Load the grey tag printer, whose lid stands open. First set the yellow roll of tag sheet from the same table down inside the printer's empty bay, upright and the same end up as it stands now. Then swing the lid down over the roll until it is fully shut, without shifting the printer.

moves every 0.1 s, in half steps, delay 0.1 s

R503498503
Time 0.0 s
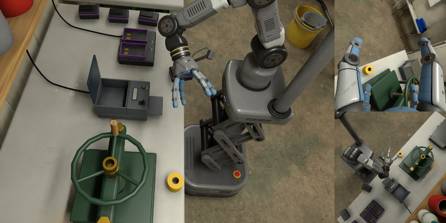C558 R537667366536546419414484452126t500427623i572500623m500572623r428500623e575606420

R501502498506502502500
R501510490516506508500t500501500i499500500m500499500r501500500
R500518482525510513500t500503501i495500502m500495502r505500502
R500524479528512516500t500508503i488500504m500488504r512500504
R499528476529514519500t500503501i496500501m500496501r504500501
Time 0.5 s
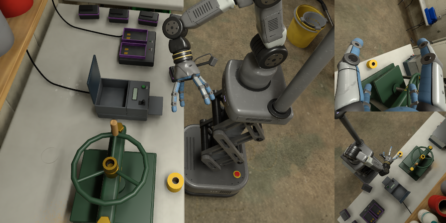C558 R536670363528559425412484455126t500429624i570500624m500570624r430500624e578604418

R496528473530516520500t500507502i489500503m500489503r511500503
R496532473529516522500t500500499i499500500m500499500r501500500
R497536472528516523500t500510502i485500502m500485502r515500502
R497540469525516523500t500499499i501500499m500501499r499500499
R497544466524516525500t500511501i485500501m500485501r515500501
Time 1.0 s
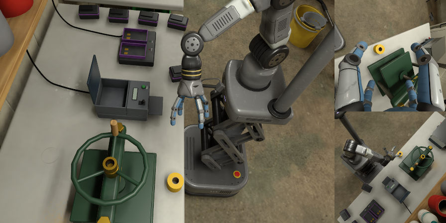C558 R535681355505581442410478463105t500439626i557500627m500557627r443500627e586601414

R498552465519518527500t500498498i507500498m500507498r493500498
R498560462517518530500t500507500i493500500m500493500r507500500
R499572457513518529500t500498498i508500497m500508497r492500497
R500584456507520529500t500507499i494500499m500494499r506500499
R502572463502516523500t500498498i509500497m500509497r491500497
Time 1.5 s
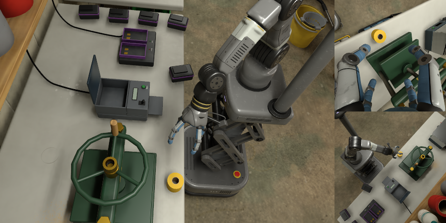C558 R533699344474587457412461473100t500443625i555500626m500556626r445500626e586603405

R502542478498508512500t500495498i506500497m500506497r494500497
R501526496498506506500t500494499
R501522498
R505522491496502502500
R505524488495502503500
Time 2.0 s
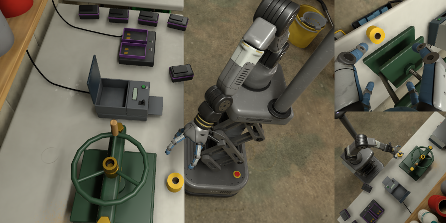C558 R533711339463584460414453480109t500439623i561500623m500561623r439500623e582609395

R502524491495502503500
R502522494496504502500
R505540488493506502500t500502500i498500500m500498500r502500500
R508572478487510500500
R511588478484512494500t500505500i495500501m500495501r505500501
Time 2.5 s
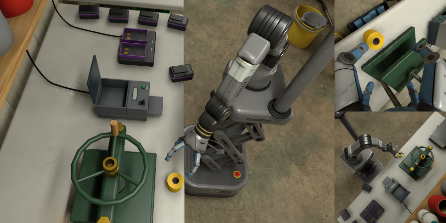C558 R534721335460581457414450487107t500440623i560500623m500560623r440500623e579614389

R511580483485510490500t500511501i485500502m500485502r515500502
R511560491488508490500t500502501i494500501m500494501r506500501
R508540496491506492500t500509501i483500500m500483500r517500500
R507522498495502496500t500496499i506500499m500506499r494500499
hold
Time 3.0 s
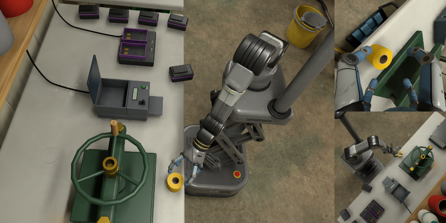C558 R536739331462579452410456499084t500449624i547500624m500547624r453500624e572629378

R502498501i510500499m500510499r490500499
hold
hold
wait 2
R502496504
hold
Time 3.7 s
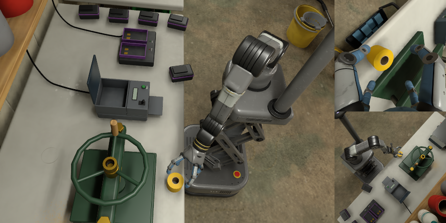C558 R536739331462579451410456499100t500443623i556500623m500556623r444500623e571630377

hold
R502496501
hold
R502498501t500502500i498500500m500498500r502500500
R496508499503502497500
R488520495504502495500t500504500i496500500m500496500r504500500
R484534494507502495500t500505500i495500500m500495500r505500500
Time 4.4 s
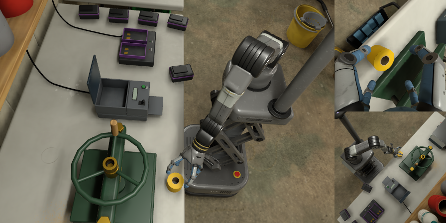C558 R535740331463580453410457499097t500445623i555500623m500555623r445500623e571630377

R482540493507502495500t500503500
R487536494t500502500i496500500m500496500r504500500
R493532499501502498500t500502500i496500500m500496500r504500500
R499528502
R502526501t500503500i496500500m500496500r504500500
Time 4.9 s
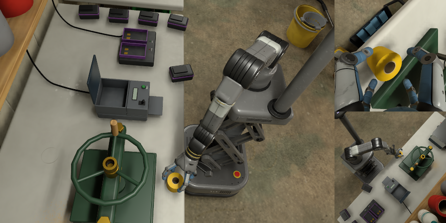C558 R531751329465583456408460499086t500450623i549500623m500549623r451500623e567639374

R502522501t500503500
R503516503t500503500
R502506501t500500501i498500500m500498500r502500500
Rt500505500i491500499m500491499r509500499
Rt500501500i499500500m500499500r501500500
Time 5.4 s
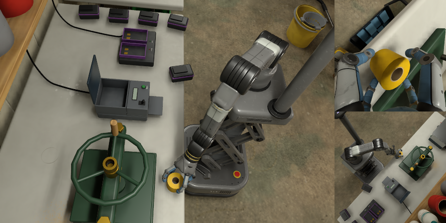C558 R531756329465583456408460499079t500453623i545500623m500545623r455500623e566644372

R502498504t500504500i495500500m500495500r505500500
Rt500505500i495500500m500495500r505500500
Ri495500500m500495500r505500500
Rt500505500i500500501m500495500r505500500
Rt500505500i501500500m500501500r499500500
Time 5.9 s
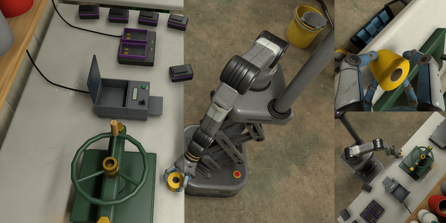C558 R531756329465583456408460499067t500459623i540500623m500539623r461500623e566644373

Rt500504499i492500499m500493499r507500499
Rt500509498i485500497m500485497r514500497
Rt500513497i479500495m500478495r521500495
Ri481500495
hold
Rm500481495
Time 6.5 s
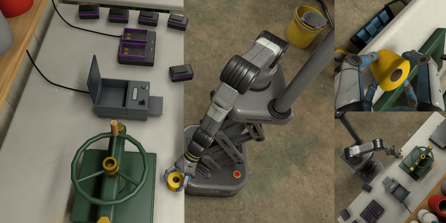C558 R531756329465583457408460499063t500462623i538500623m500538623r462500623e566644373

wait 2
R502480501
R500458500500500500500
R496434507500502500500
R493416515500504500500
R486404523499506502500
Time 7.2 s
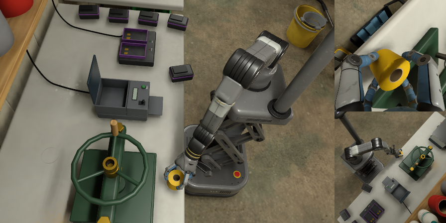C558 R531748330465583457408460499063t500462623i538500623m500538623r462500623e568637375

R478402529499508502500
R471406538499510502500
R466412547499514502500
R456428559497518503500
R448448571497522503500t500512497m499481495r519501495
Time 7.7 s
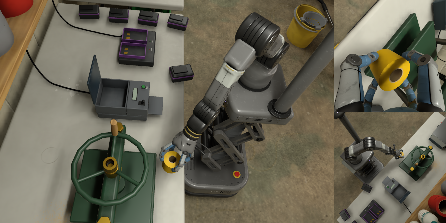C558 R524722339460582459409460508063t500462623i538500623m500538623r462500623e573618388

R442470579499524502500i483501496m499481495r519501495
R436486582500526500500i483501496m499481495r519501495
R437494585500526500500i482501496m498481495r519501495
R437496585502526501500i482501496m498481495r519501495
R435498587502526501500i483501496m498481495r519501495
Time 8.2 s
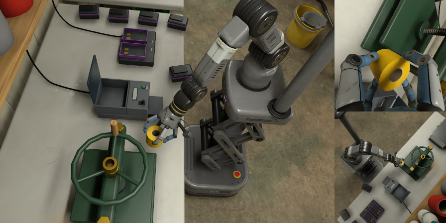C558 R508715360451581468413459529063t500462623i538500623m500538623r462500623e570614400

R437498588500526500500i483501496m498481495r519501495
R437498588498526499500i483501496m498481495r519501495
R438498586500526497500i483501496m498481495r519501495
R437498588500524497500i483501496m498481495r519501495
R437496588500524497500i483501496m498481495r519501495
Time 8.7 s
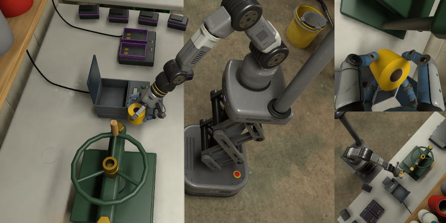C558 R490715383446582481423460549063t500462623i538500623m500538623r462500623e562616408

R437496588500524497500i483501496m498481495r519501495
R437498588503524497500i483501496m498481495r519501495
R441506583503524497500i483501496m498481495r519501495
R445514579503522497500i483501496m497481495r519501495
R453520565503518497500i483501496m497481495r519501495
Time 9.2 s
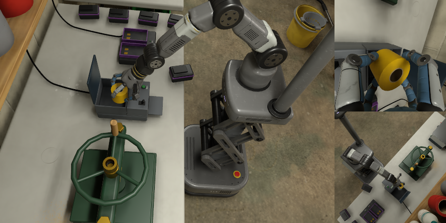C558 R472716406446584494434462565063t500462623i538500623m500538623r462500623e554623416

R464524553500514497500i483501496m497481495r519501495
R475520536501508498500i483501496m497481495r519501495
R486512523501506498500i483501496m497481495r519501495
R494504510i483501496m497481495r519501495
Ri483501496m497481495r519501495
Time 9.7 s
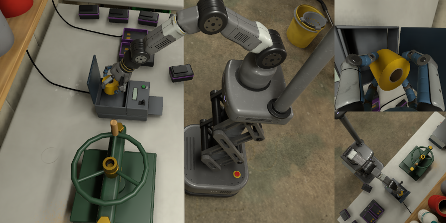C558 R462722418449586501441464572063t500462623i538500623m500538623r462500623e547633420

Ri483501496m497481495r519501495
Ri483501496m497481495r519501495
R502500501i483501496m497481495r519501495
R499512502i483501496m497481494r519502494
R494526501i483501496m497481494r519502494
R492542501i483501496m497481495r520502495
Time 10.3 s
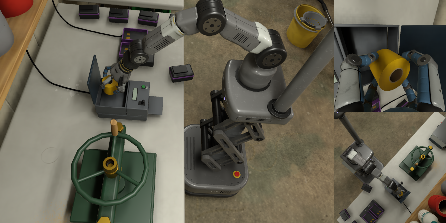C558 R462724419449586502441464572062t500462623i538500623m500537623r462500623e546634421

R494554501500502500500i483501496m497481495r519502495
R497554500i483501496m497481495r519502495
R502546501i483501496m497481495r520502494
R503536503i483501496m497481495r520502494
R503526503i483501496m497481495r520502494
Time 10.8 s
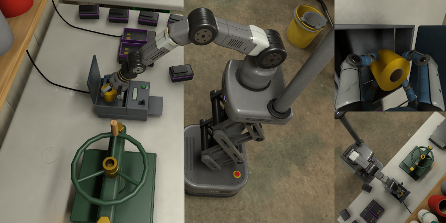C558 R460737418449586502442464573062t500462623i538500623m500537622r463500623e542645420

R502518501i483501496m496481495r520502494
R502512501i484501496m496481495r520502494
R503506500i484502496m496481495r520502494
Ri484502496m496481495r520502494
Ri484502496m496481495r520502494
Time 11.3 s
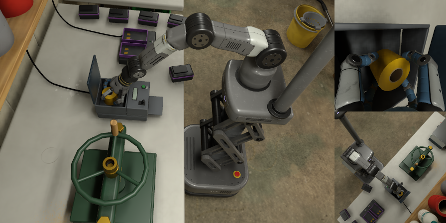C558 R460743418449586502442464573062t500462623i538500623m500537622r463500623e540649420

Ri484502496m496481495r520502494
Rt500509498i488501498m497485497r515501496
Rt500503499i496500499m499495499r505500499
Rt500499500i501500500m500501500r499500500
Rt500497500i503500500m500503500r497500500
Rt500495500i505500500m500504500r495500500
Rt500493500i507500500m500507500r493500500
Rt500495500i505500500
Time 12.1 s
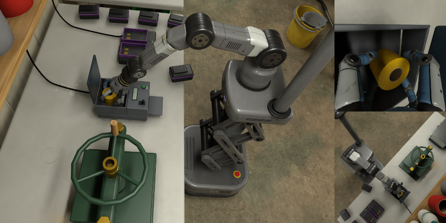C558 R460743418449586502442463573071t500457623i542500623m500541623r459500623e540649420

Rt500498500
R502496501
R502482501
R503464503
R503442503
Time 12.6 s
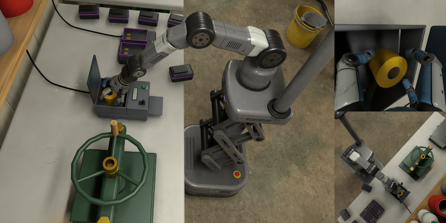C558 R460741418449586502442464573079t500454623i546500623m500546623r454500623e541648420

R500426503
R501414506500500503500
R499408510498500506500t500501500i498500500m500498500r502500500
R496404515498500509500i499500500m500499500r501500500
R496402517497500510500i498500500m500498500r502500500
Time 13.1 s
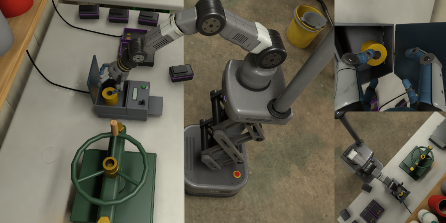C558 R459719420446584501443462573078t500454623i545500623m500546623r454500623e546634421

R492404516497500510500t500501500i500500501m500499500r501500500
R483414517498500512500i500500501
R467444514i501500500
R454472508499502504500i500500499
R459492505
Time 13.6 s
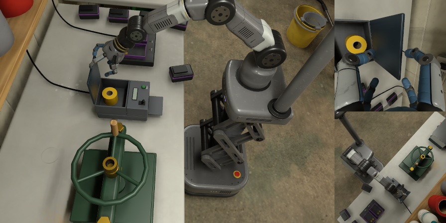C558 R453698423439579500446459574076t500455623i545500623m500545623r455500623e551626424

R475498502
R490498502
hold
hold
hold
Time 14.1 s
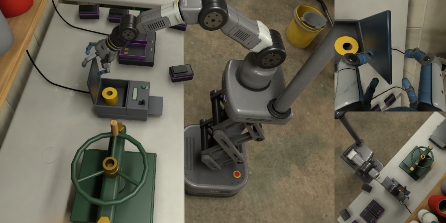C558 R448698424439579500447459574076t500455623i545500623m500545623r455500623e548631424

R500514500t500501500i499500500m500499500r501500500
R501530498t500505500i493500500m500493500r507500500
R507536498502498501500t500504500i496500500m500496500r504500500
R517534498t500504500i494500500m500494500r506500500
R534522500t500504500
